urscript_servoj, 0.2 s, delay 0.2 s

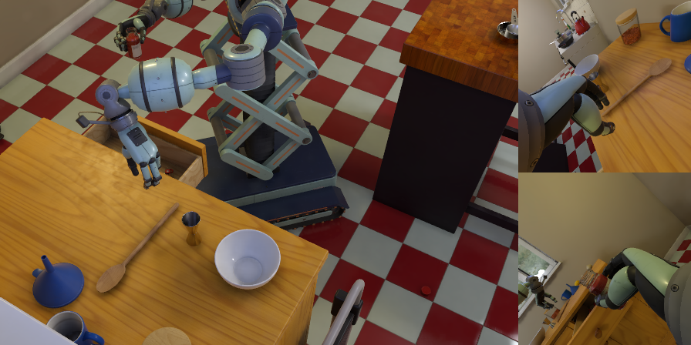R joints 7 35 -34 129 -133 19 -104, 428 4 929, 0 100 -1, 100 0 5, 36, tips 15 21 124, 21 72 125, 4 72 126, -13 72 122. L joints 130 66 -133 79 -106 107 -55, 475 633 997, 5 3 -100, 52 -85 0, 36, tips 15 -21 124, 24 -72 125, 6 -73 125, -10 -40 66. Torso joints 326. Camera 441 1560 2081, -17 -62 -77, -96 27 0
servoj([0.1274, 0.6077, -0.5920, 2.2478, -2.3296, 0.3261, -1.8122]) # right
rq_move(159) # right
set_thumb([0.015, 0.021, 0.124]) # right
set_index([0.021, 0.072, 0.125]) # right
set_middle([0.004, 0.072, 0.126]) # right
set_ring([-0.013, 0.072, 0.122]) # right
servoj([2.2691, 1.1573, -2.3237, 1.3724, -1.8487, 1.8628, -0.9667]) # left
rq_move(159) # left
set_thumb([0.015, -0.021, 0.124]) # left
set_index([0.024, -0.072, 0.125]) # left
set_middle([0.006, -0.073, 0.125]) # left
set_ring([-0.010, -0.040, 0.066]) # left
set_torso([0.326])

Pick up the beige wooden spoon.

servoj([0.1201, 0.6776, -0.5867, 2.2619, -2.2830, 0.2792, -1.8144]) # right
rq_move(199) # right
set_thumb([0.015, 0.045, 0.118]) # right
set_index([0.021, 0.061, 0.123]) # right
set_middle([0.004, 0.063, 0.123]) # right
set_ring([-0.012, 0.066, 0.120]) # right
servoj([2.0396, 1.0482, -2.2435, 0.8925, -1.8328, 1.7220, -1.1196]) # left
rq_move(149) # left
set_thumb([0.015, -0.019, 0.125]) # left
set_index([0.024, -0.074, 0.125]) # left
set_middle([0.006, -0.074, 0.125]) # left
set_ring([-0.009, -0.040, 0.066]) # left
